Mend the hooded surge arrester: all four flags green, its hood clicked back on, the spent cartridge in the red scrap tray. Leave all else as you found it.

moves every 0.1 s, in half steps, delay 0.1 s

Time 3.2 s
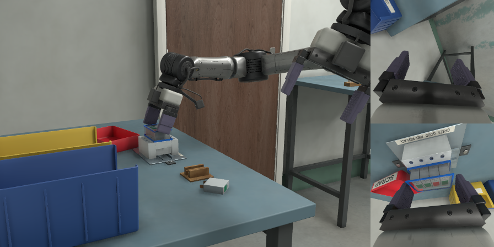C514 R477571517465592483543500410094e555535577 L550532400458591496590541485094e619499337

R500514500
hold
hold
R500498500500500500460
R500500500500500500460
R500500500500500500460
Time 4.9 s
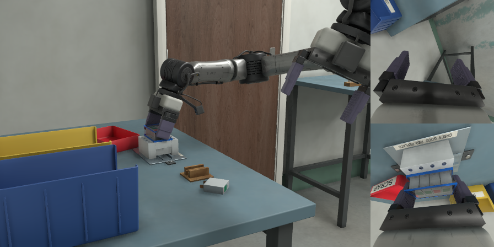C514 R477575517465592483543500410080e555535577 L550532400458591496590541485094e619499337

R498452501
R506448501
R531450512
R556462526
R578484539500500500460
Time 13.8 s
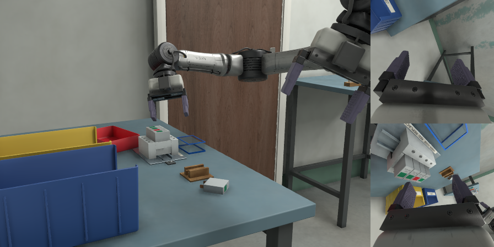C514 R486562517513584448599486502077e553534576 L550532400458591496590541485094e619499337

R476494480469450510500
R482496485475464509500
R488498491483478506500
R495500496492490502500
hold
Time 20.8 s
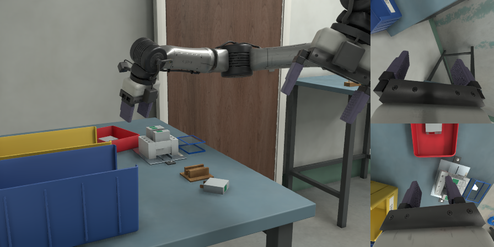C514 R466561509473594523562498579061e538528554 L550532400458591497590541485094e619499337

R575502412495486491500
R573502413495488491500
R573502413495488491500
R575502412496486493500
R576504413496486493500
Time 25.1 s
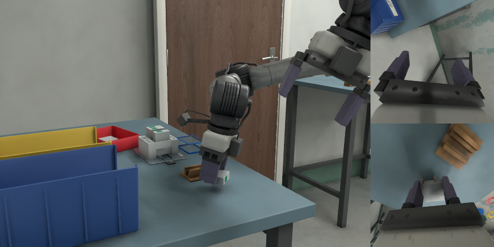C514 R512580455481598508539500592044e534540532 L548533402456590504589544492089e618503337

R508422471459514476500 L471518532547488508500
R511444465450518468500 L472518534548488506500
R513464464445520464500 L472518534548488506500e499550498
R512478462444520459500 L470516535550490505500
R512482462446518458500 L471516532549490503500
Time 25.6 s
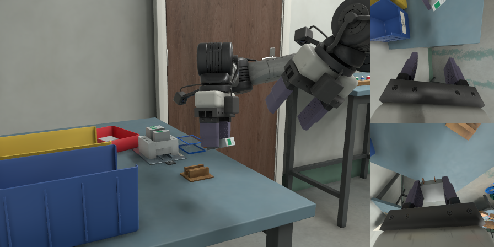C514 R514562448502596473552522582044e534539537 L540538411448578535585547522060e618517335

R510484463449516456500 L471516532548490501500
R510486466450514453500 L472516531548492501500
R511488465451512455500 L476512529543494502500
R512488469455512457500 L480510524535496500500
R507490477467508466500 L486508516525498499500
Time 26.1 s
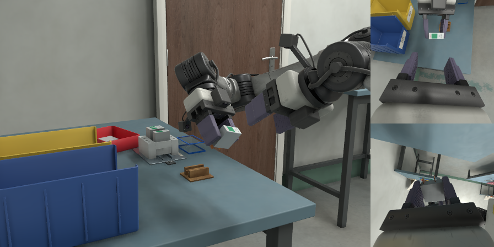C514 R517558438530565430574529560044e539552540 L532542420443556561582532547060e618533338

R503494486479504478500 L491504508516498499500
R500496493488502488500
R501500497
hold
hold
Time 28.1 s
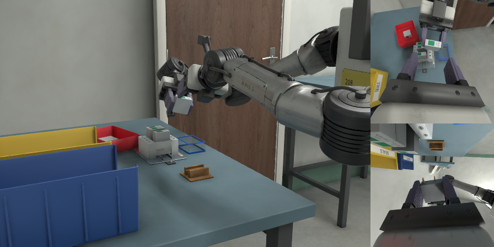C514 R495556513515545412593525528044e545559608 L503543498462548579592525529060e565538396

hold
hold
hold
hold
hold
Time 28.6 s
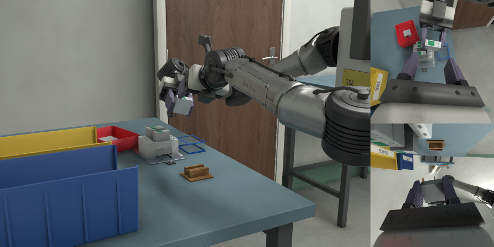C514 R495556513515545412593525528044e545559607 L503543498463548580592525529060e565538395

hold
L494498518
L490498537
L486498553
L484500557
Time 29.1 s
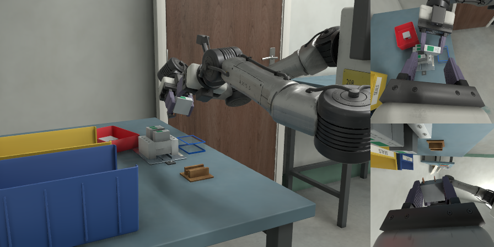C514 R495556513515545412593525528044e545559608 L502543503463548580593525529060e563538398

L485504549
L487508536501500502500
L489510523
L492510517
L495506510
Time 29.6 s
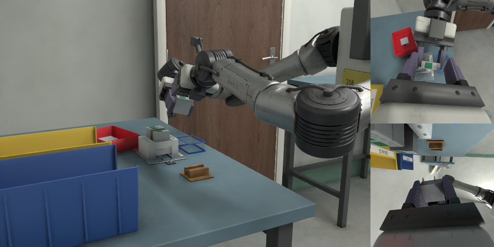C514 R495556513515545412593525528044e545559608 L498545514462547580592525529060e557540409

hold
L500502500
L500500500500500500460
L500500500500500500460
L500500500500500500460
hold
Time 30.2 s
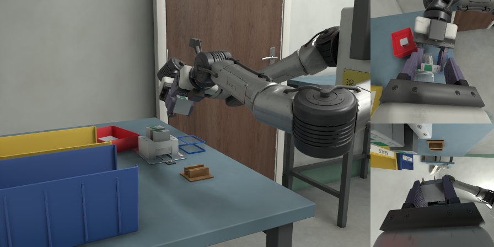C514 R495556513515545412593525528044e545559608 L498545515462547580592526529060e557540410

hold
hold
hold
L500500500500500500460
L500500500500500500460
L500500500500500500490
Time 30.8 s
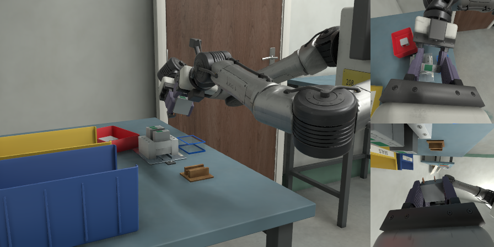C514 R495556513515545412593525528044e545559608 L498545515462547580592526529044e557540410

L500500500500500500490
L500500500500500500490
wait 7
R500500500500500500512
hold
hold
hold
hold
hold
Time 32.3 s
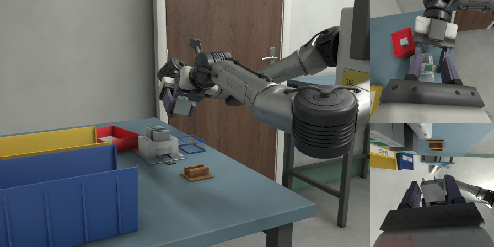C514 R495556513515545412593525528056e545559608 L498545515462547580592526529044e557540410

R498496508
R496488524
R493476549 L499494494499500498500e500488493
R491466576504500502500 L498488482499498494500
R494468593516502507500 L478492488491492482500
R505478600529504513500 L444508509485484467500
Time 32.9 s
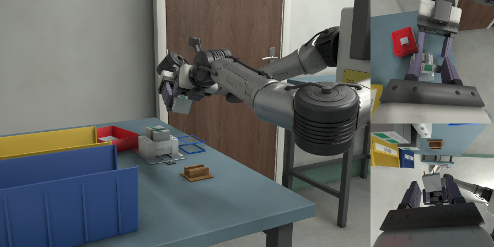C514 R494552523514546412593525528056e547555613 L497544513463548579593524529044e557538408

R513488605541506517538 L421520528480478460500
R518496609548508520500 L419526533482478464500
R522500608551508522500 L438526524487484475500
R523500606554508523500 L462526511493490488500
R523498606554510523500 L480520503495496496500
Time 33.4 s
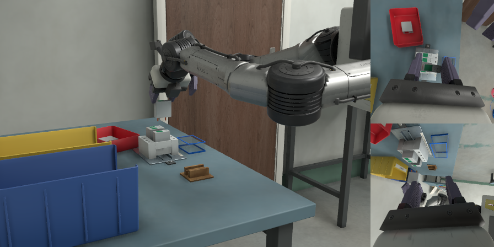C514 R498548555497580440590529534056e559538634 L479550518469570565590500543044e548530430

R521496607552510524500 L493510500
R522496611552508524500
R522496611552508524500
R521494607552508524500
R521492602550508523500
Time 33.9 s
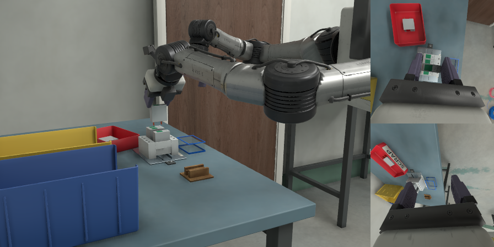C514 R504547584473595486586531541086e574527647 L478552519469571563590500543044e548530431

R517492586540508520500
R511496559527506514500
R506498532516502507500
R502498511507500503500
hold
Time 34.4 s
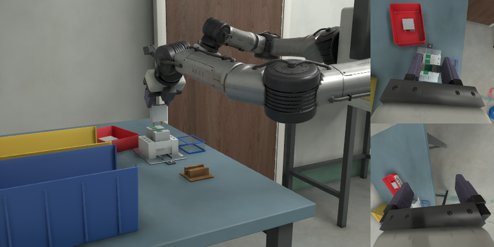C514 R507546601460591513584530545094e582522651 L478552519469571564590500543044e548530431

hold
L500510500
L500520500500498500500e502506496
L499528498e502508496
R500500500 L501530497
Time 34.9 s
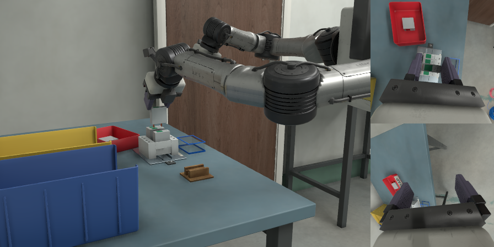C514 R507546601460591514584530546094e582522651 L478554519469571563590500544044e548532431

L500536500
L501540502
L501546502
L500546500
L502544499
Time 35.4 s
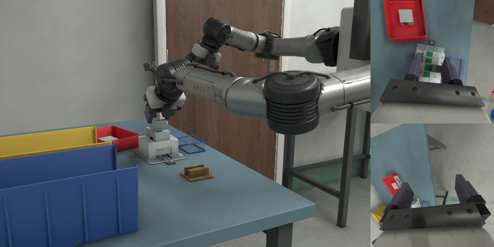C514 R507546601460591514584530546094e583522651 L478564518469571563590500544044e549537431

L503538501
L506540501
L506546501
L506540501
L506538501
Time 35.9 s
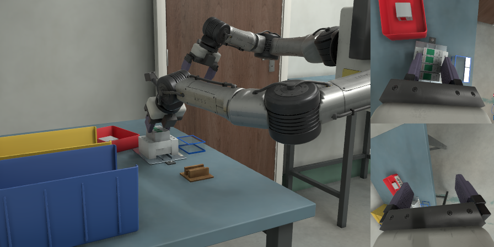C514 R507546601460590513584531546094e583522651 L478569518468570564590500544044e550541431

L503530501
L503522501e499500506
L503514501e499496503
L500508500e499496506
L500506500
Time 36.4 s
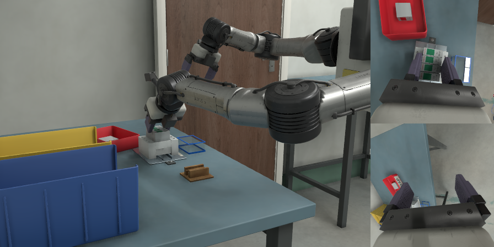C514 R507546601460591513584530546094e583522651 L478569518468570564590500544044e550540431

hold
L500506500499500498500
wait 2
L500500500
L500494500
hold
L498492501
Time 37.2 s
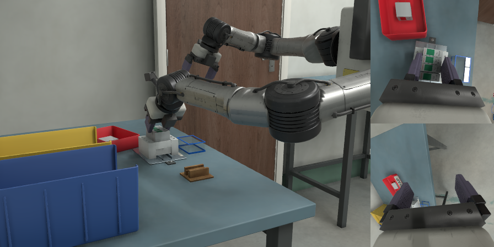C514 R507546601460591514584530546094e583522651 L478569518468570564590500544044e550540431

hold
hold
L500492500500500500511
hold
hold
L499496498
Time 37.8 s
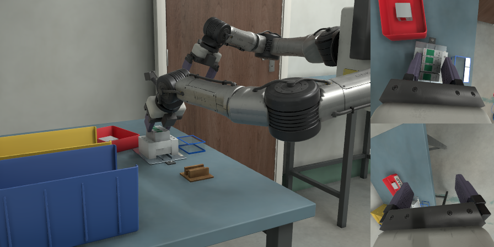C514 R507546601460591513584530546094e583522651 L478568519468570564590501544051e550539431

L501502497
L502486499
L503466501496506505500
L507462503480528524500
L512470504465548543500
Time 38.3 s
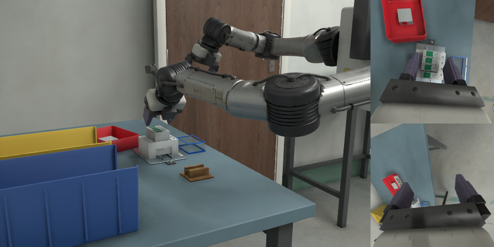C514 R507546601460591513584530546094e583522651 L478563519469571563592505540055e549537431

L514482508459558548500e491460505
L516492507457562548500
L515498505454566547500
L515502505455566544500
L516504507455568542500
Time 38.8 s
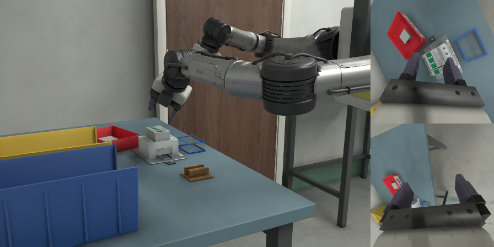C514 R507546601460591513584530546094e583522651 L482560520467580551583550475055e547528432

L515506505454568540500e496470512
L513506506455570537500e497470514
L515508505454572536539e496474517
L516508507454572533500e495474519
L516508507455572530500e497474518
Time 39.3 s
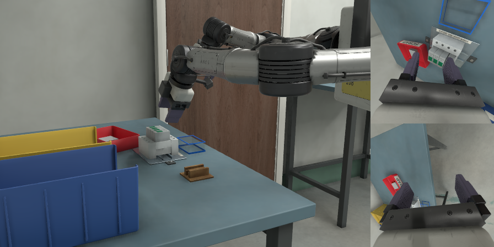C514 R507546601460591513584531546094e583522651 L486562522466586537526546415055e546521436

L515508505454574528500e499474517
L515506505453576527500
L516508507453576522500
L516506507453576519500
L515508505452576518500e500476526
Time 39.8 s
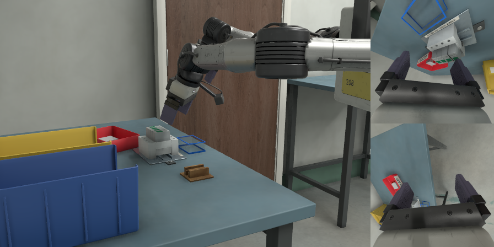C514 R507546601460591514584530546094e583522651 L490564523465591521447499415094e546513442

L515508505451576516500e501474528
L516506507453578512500e501478528
L516506507452578510500e502476527
L515508505453578508500
L515506505451578504500
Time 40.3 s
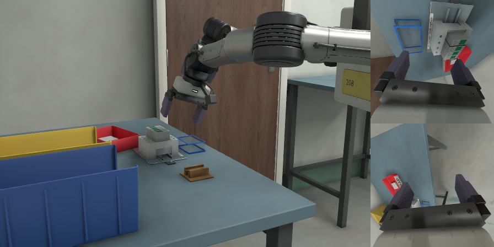C514 R507546601460591513584530546094e582522651 L494565525463593507410467472094e546508448

L515506505452578502500
L516506507452578499500
L516506507451578497500e505482535
L516506507452578494500e506480536
L515506505454576493500e506486532
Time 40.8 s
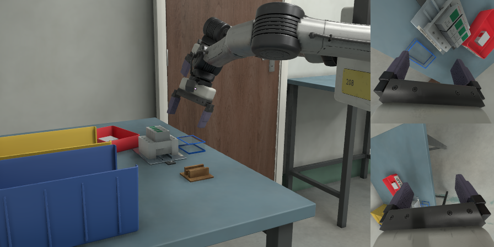C514 R507546601460591514584530546094e583522651 L498567526463592491420473553094e547504457

L512506504457570491500e505492527
L509504504467552492500
L506502501478532495500
L504502502489516497500
hold
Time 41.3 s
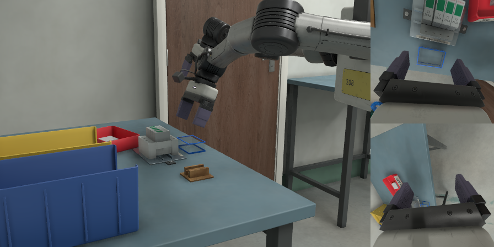C514 R507546601460591514584530546094e583522651 L501568527462591481455500589094e548502464

hold
hold
L498518501
L498538501
L498552501
L497554502
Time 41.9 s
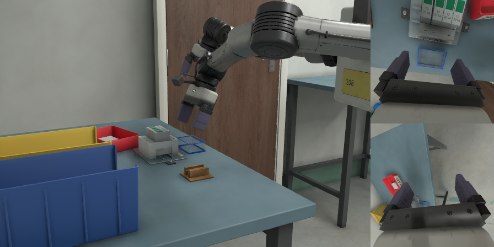C514 R507546601460591514584530546094e583522651 L501572528462591481455500590094e548504465

L498550501
L500542500
L500536500
L500528500e497534499
L500516500
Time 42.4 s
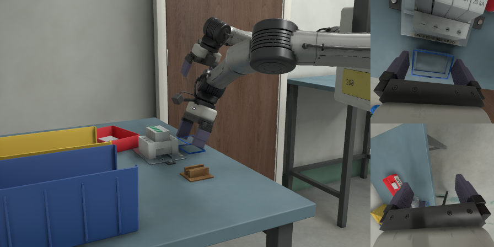C514 R507546601460591514584530546094e583522651 L500585528462591481455500590094e547513466

hold
hold
L500500500500500500460
L500500500500500500460
L500500500500500500460
L500500500500500500460
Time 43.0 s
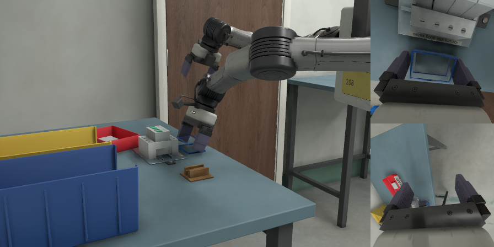C514 R507546601460591513584530546094e583522651 L500587528462591481455500590089e547516466

L500500500500500500460
L500500500500500500490
L500500500500500500490
L500500500500500500490
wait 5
L500486500
L500466500
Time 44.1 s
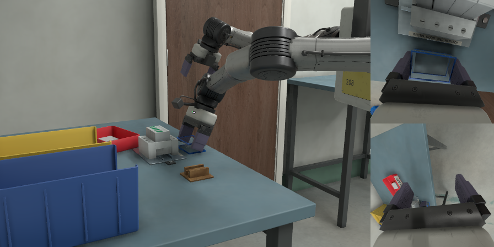C514 R507546601460591514584530546094e583522651 L501586528462591481455500590080e547515466

L500440500
L497420499
L487410494
L473418486
L445452472e502478492
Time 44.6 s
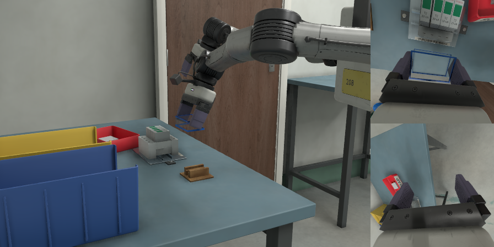C514 R507546601460591513584530546094e583522651 L499568527462591481455500590080e547507463

L421486464
L418502461500502500500
L424506465
L444506474
L464504484
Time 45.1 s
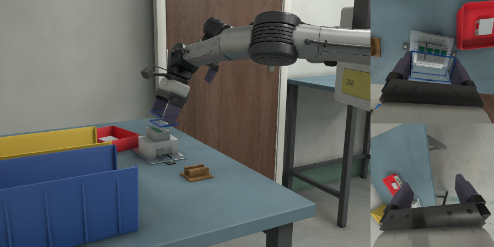C514 R507546601460591514584530546094e583522651 L478565517463591481456500590080e547509463

L484502493
hold
L500500500
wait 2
L500504500
L501510502
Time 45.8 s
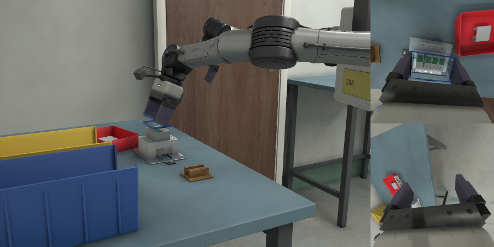C514 R507546601460591513584530546094e583522651 L476565516462591481456500590080e547510464

L501518502
L501524502
L500530500
L500536500
L502538499
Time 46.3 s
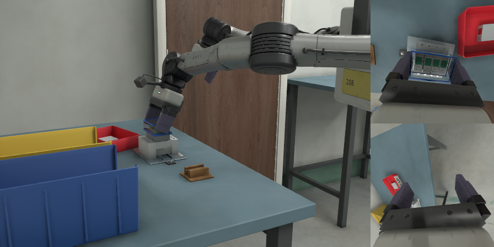C514 R507546601460591513584530546094e583522651 L476572516462591481456500590080e547514465

L503534498e500514500
L502528496e500510500
L504536495e499516498
Le500518500
hold
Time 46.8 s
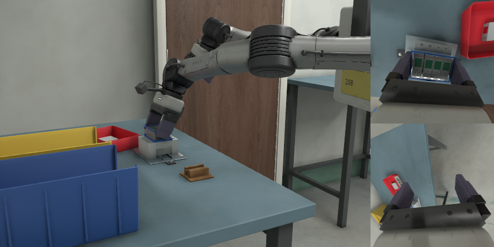C514 R507546601459590514584531546094e583522651 L477575516462590481456500590080e547515464

L502528496
L501518497
L501512497
L499504498
hold
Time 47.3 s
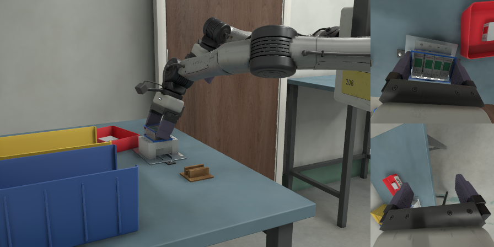C514 R507546601460591514584530546094e583522651 L477575516462591482456500590080e547515465

hold
hold
L500498500
L498492501
hold
hold
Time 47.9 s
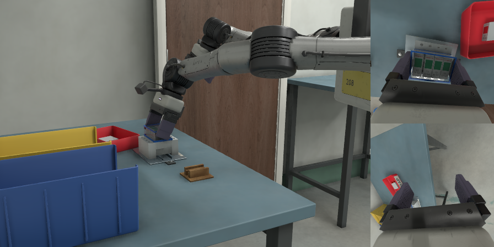C514 R507546601460591513584530546094e583522651 L477575516462591482456500590080e547515465

hold
L498492501500500500514
hold
hold
hold
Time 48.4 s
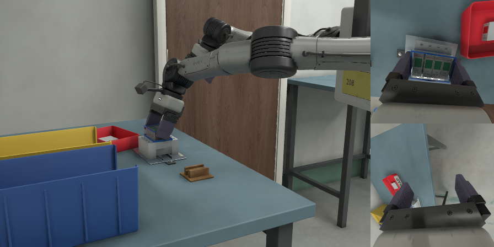C514 R507546601460591513584530546094e583522651 L477575516462591482456500590081e547515465

hold
hold
L502492499
L500474500
L505450497
